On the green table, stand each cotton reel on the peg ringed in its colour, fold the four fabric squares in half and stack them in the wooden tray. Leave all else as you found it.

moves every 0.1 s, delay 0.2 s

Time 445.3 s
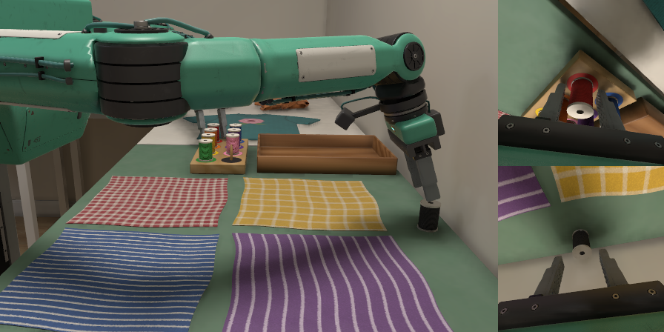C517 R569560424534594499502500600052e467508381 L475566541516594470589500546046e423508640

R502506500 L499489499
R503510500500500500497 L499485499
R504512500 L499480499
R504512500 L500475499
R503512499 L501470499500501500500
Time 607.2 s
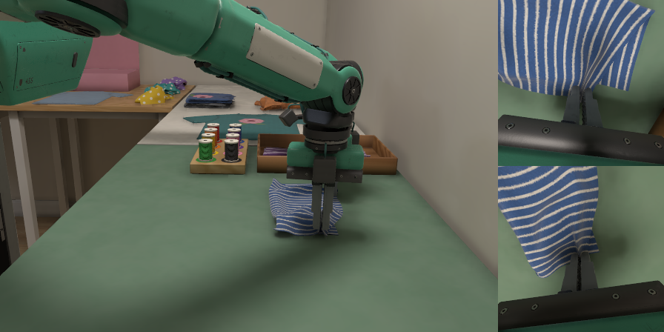C517 R526572418499600500599501485003e458482364 L537574461500600500503500600005e494499542

hold
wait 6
R500498501 L499501501
R499496500 L498500501
R499494500 L498496501
R498492500 L498492501
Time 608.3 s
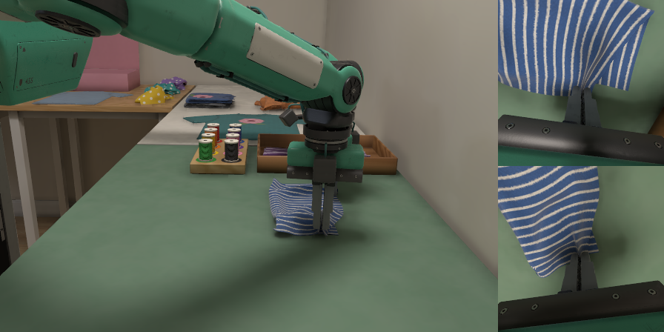C517 R526572418499600500599501485003e458482364 L537574461500600500503500600003e494499541

R498490499 L497487501
R497487498 L497485501
R497485498 L497482500
R496483499 L497479500
R495481499 L496475500
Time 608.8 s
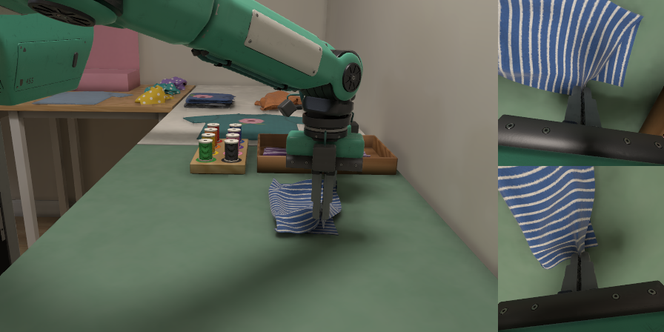C517 R525566417500600500599500485003e456479362 L536568461500600501503499600003e494496543

R494479498 L494474500
R493477498 L492473500e501485504
R492477499 L490472500e501484504
R491477499 L489472500e501488502
R491477499 L489474500e500489504
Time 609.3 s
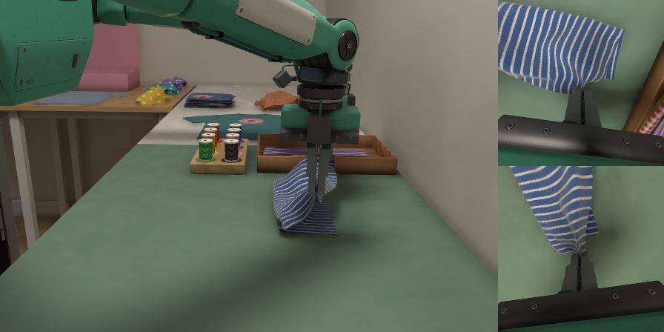C517 R522556416500600500599500485003e454474359 L533555461500600501503499600003e495490545

R491478500e496488497 L488474500e500488503
R491477499 L487473500e500488503
R491477499 L487473499e500487502
R490478500 L487475499
R490478499 L487474500
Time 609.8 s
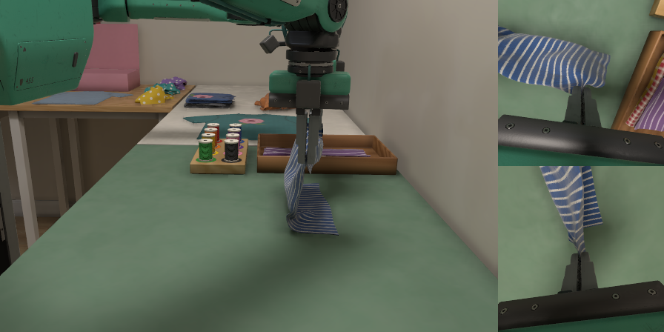C517 R518544415500600500599500484003e450467355 L527540460500600501503499600003e495482548

R488479500500499500500 L486474500
R487480500 L485475500
R485480500 L483476500
R484482500500499500500 L481478500
R483483500499498500500 L479479500
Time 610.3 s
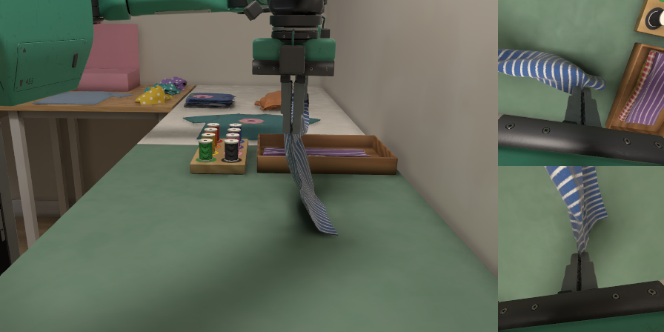C517 R512533414500600500599500485003e446462351 L519527460500600501503499600003e495475550

R481485500 L477482500e499490502
R480487500500498501500 L476483500e499491502
R479489500 L475485500e499493502
R479489500500498500500 L474488500e499494502
R480490501500498500500 L474490501e499494503
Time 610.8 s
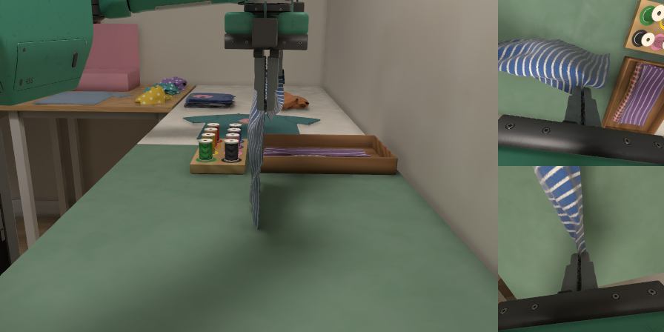C517 R502524414499600500599501489003e440458347 L508516460500600501503499600003e495469551

R480492501500498500500 L474490501
R481493501500498500500 L476491500
R483493500500498500500 L479492500
R486494501 L482493501
R488495501500499500500e496495499 L485495501
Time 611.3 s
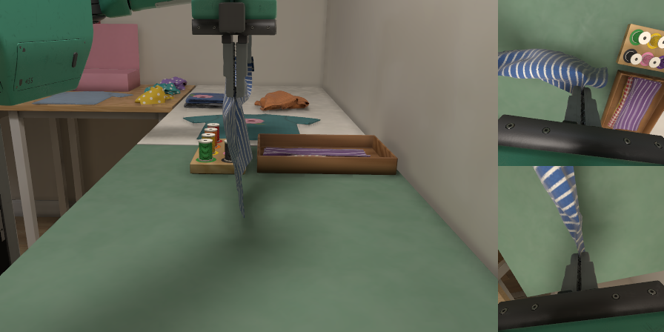C517 R491520414500600500600500492003e434456342 L494511460500600501503499600003e494466552

R490496501 L488496501
R492496501499499500500 L490496501
R495497501 L493497501
R497498501 L496498501
R498499501
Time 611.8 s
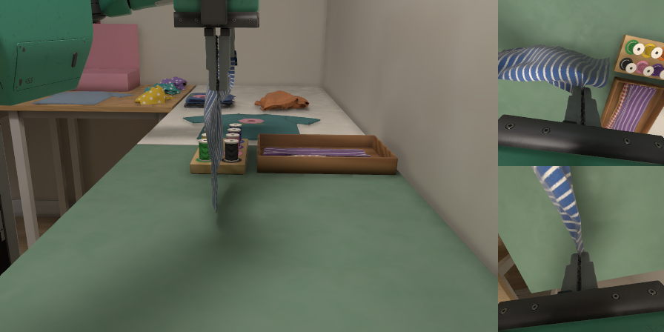C517 R486518414500600499600500494003e430454341 L487509460500600501503499600003e494464552

L498499501499500500500
hold
L499499501
hold
hold
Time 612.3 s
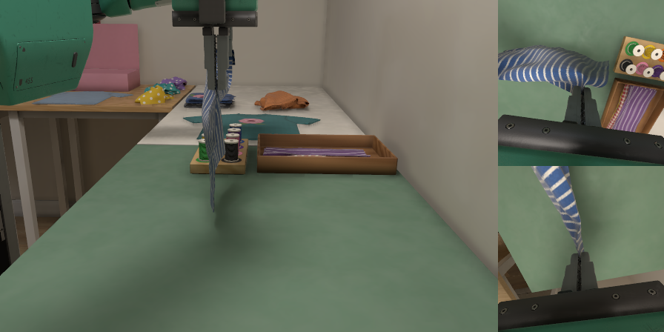C517 R486518414500600499600500494003e430454340 L487509460500600500503500600003e494464552

hold
hold
hold
hold
hold
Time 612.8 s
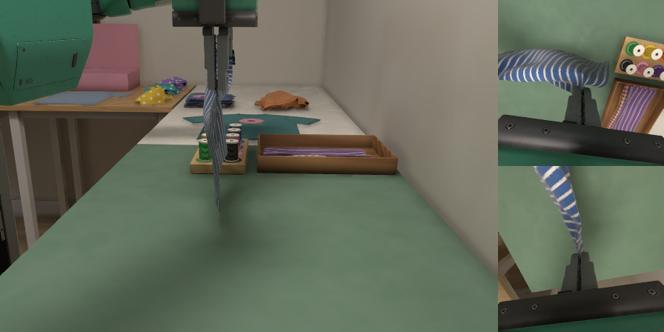C517 R486518414500600499600500494003e430454340 L487509460500600500503500600003e494464552

hold
hold
hold
hold
hold
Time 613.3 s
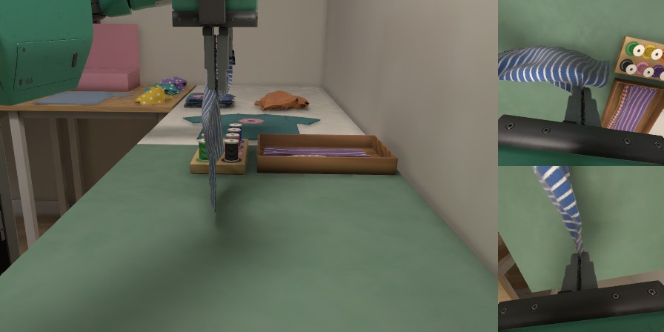C517 R486518414500600499600500494003e430454340 L487509460500600500503500600003e494464552

hold
hold
hold
hold
hold
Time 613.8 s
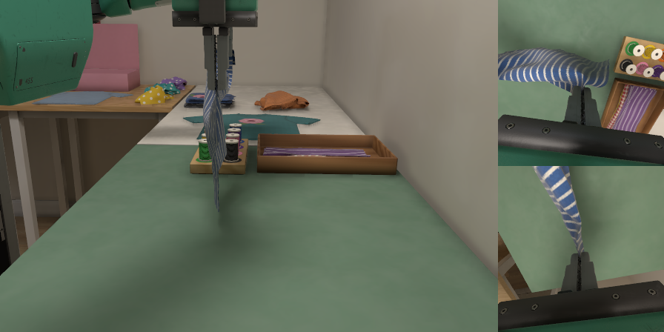C517 R486518414500600499600500494003e430454340 L487509460500600500503500600003e494464552

hold
hold
hold
R499500501 L500500501
R499501501 L500501501
R500503501 L500503501
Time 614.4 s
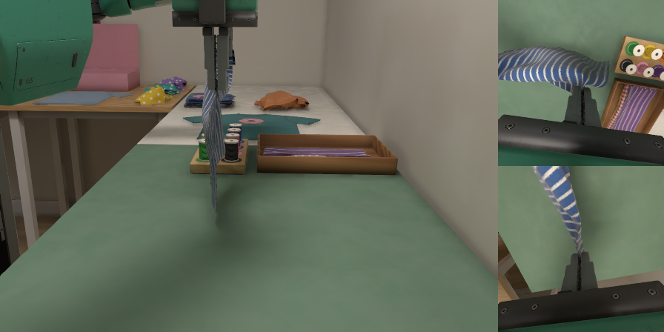C517 R486518414500600499600500494003e430454340 L487509460500600500503500600003e494464552

R501504501 L501505502
R502506501 L502508502
R502508501 L503509501
R503509501 L505511501
R505510501 L507513501
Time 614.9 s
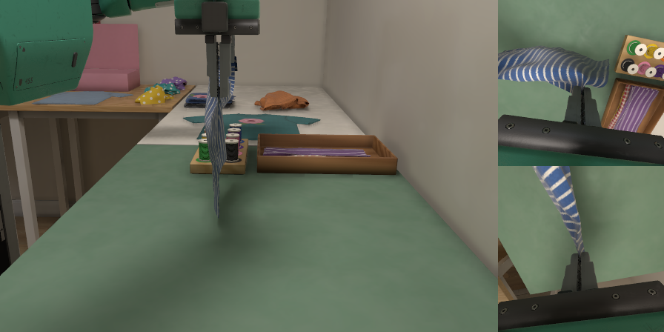C517 R487521414500600499600500494003e431456341 L488513460500600500503500600003e494466552

R508511501 L510513502
R511512501 L513513502
R513512501 L516513501
R515512500 L518514501
R516512501 L518514501
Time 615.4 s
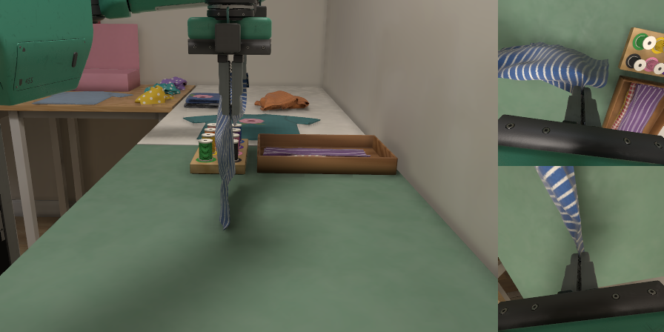C517 R491527414500600499600500494003e434458342 L494519460500600500503500600003e495470553

R516512501 L519514501e501507497
R516513501 L518514501e501507496
R516513500 L518515501e500507497
R515513500e510509508 L518516501
R515512501e511504509 L518514500
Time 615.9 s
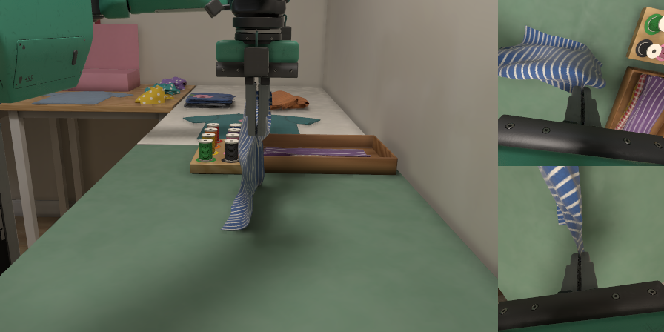C517 R501535414499600499600501494003e440461345 L505528460499600500503500600003e495474552

R515512501 L517514501
R514515501 L517517501
R516513501 L518515500
R515513500 L518515500
R514513500 L517516501
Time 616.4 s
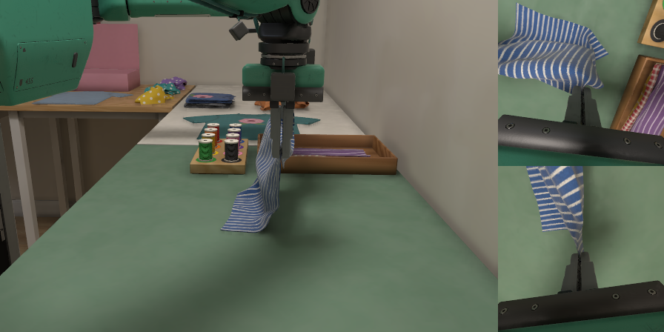C517 R510543414500600499600500494003e445466350 L515537459499600500503500600003e495478551

R515513500 L517516501
R515513501 L517515501
R515513501 L517516501
R514514500 L516516501
R514514501 L516516501
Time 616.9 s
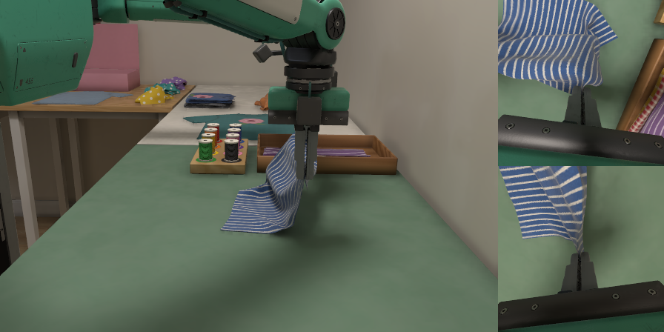C517 R519551413500600499600500494003e450471354 L525547459499600500503500600003e495484548

R515513501 L517517501
R515513501 L517516500
R514513500 L516516500
R514514500 L516517501
R514514500 L516517501
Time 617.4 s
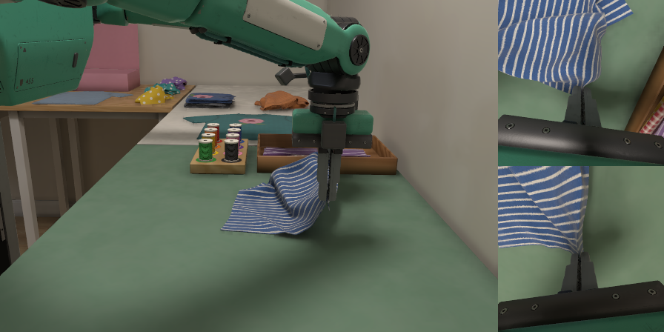C517 R527560413500600499600500494003e455476360 L535556458499600500503500600003e495489543

R514514501 L515516501
R513513500 L514515501
R511511500 L513514500
R510510501 L511512501
R509508501 L510510501
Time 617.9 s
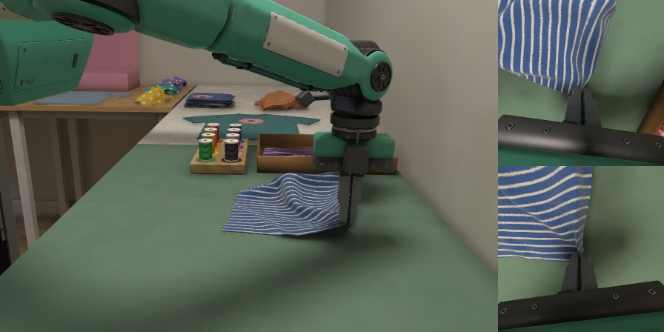C517 R535568413500600499600500494003e460482366 L544566458499600500503500600003e494495537

R507507501 L509508501e498504486
R506506500 L507507501e498503487
R505504500 L505505500e498503488
R504502501 L504504500
R502501500 L503502501
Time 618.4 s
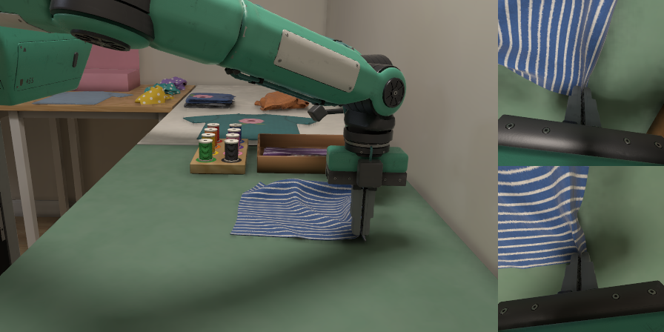C517 R540573413500600499600500494003e462486371 L550572458499600500503500600003e493498531

R500501501
R500500501
L499499501
hold
R499499500
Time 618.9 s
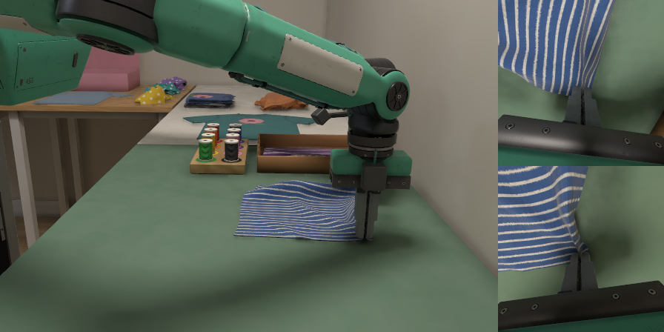C517 R542574413500600499600500494003e463487373 L551573458500600500503500600003e493498529

hold
hold
L498499500
R499499500
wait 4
R499501500 L499500501
R499503500 L499501501
R499503501 L499502500
R499502501501500500510 L499502501501500500510
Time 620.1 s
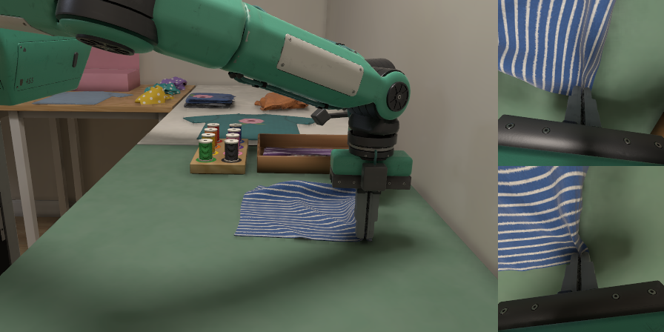C517 R542574412500600499600500494003e463487372 L551573458500600500503500600003e493499529

R501501501 L499501503
R503500500500500500517 L499499505500500500510
R504500500 L499500507
R504500501500500500510 L499500507500500500509
R505500501 L499499507
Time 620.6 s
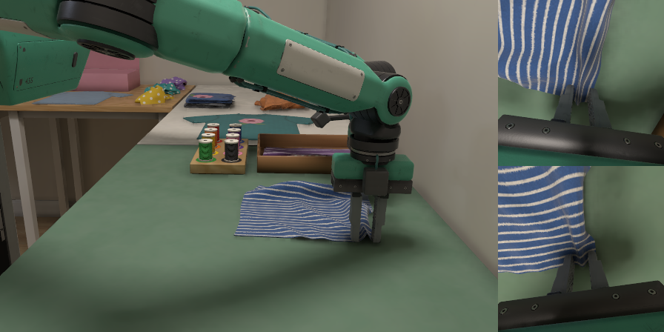C517 R542575412500600500600500494022e463488373 L551574459500600501503499600023e493499529

R505500500499500500510 L499500507500500500510
R505500500 L500500507
R504500501500500499500 L499499506
R504500501 L499499506
R503499500 L499499505
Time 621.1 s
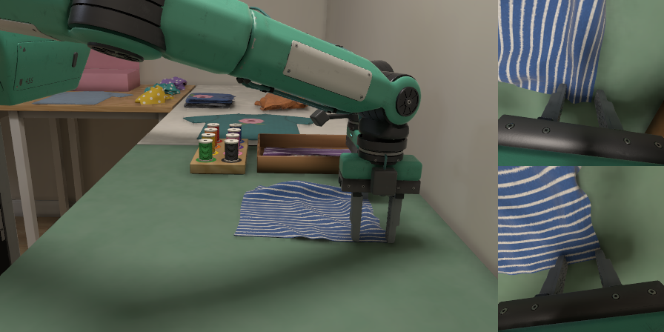C517 R545575412499600499600501494042e465489376 L551574462500600500503500600042e493499533

R501494500 L499494503
R499488500 L499487501
R499482501 L499482500
R499479501 L498480500
R499480501e503489503 L498480501
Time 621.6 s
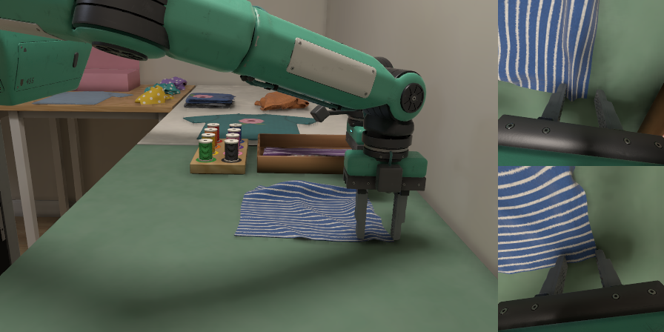C517 R547573412500600500600500494042e465488376 L551572464499600501503500600042e494498535

R498483501 L499483501
R499488501 L499490501
L499496501
R499499500
hold
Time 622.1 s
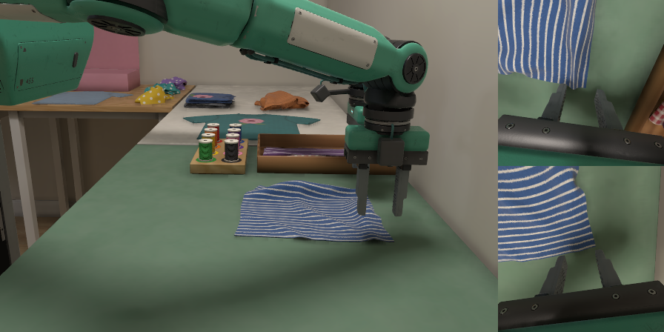C517 R547564412500600500600500494042e465482375 L551563464500600501503500600042e494494537

hold
L498499500500501499500
L498499501
L497498502500502500500
L496498502500504500500
L494498501500506500500e500498500
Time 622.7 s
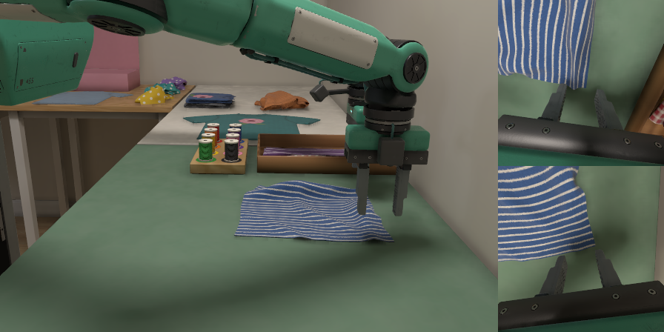C517 R547564412500600500600500494042e465482375 L551563464500600501504499600042e494494537

L493499502500507500497e500498502
L492498503500508500500e500499504
L492498503500509500500
L491498503500510500500
L489499503500511500497
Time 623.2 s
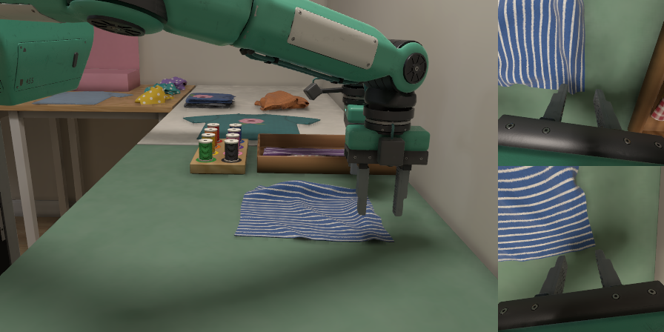C517 R547564412500600500600500494042e465483375 L548563465500600501515499599039e495492540

L488498504500513500500
L487498505500514500500
L486497504500515501500
L486498504500515501496
L486498505500515500500
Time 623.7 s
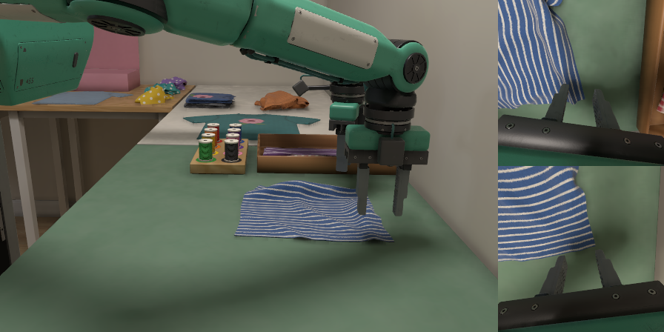C517 R547564412500600500600500494042e465482375 L543562467501600501538499593036e495492546

L486498505500515500500e500498507
L487497504500515500500e500496506
L486497504500515500496
L486498504500515500500
L487498505500515500500
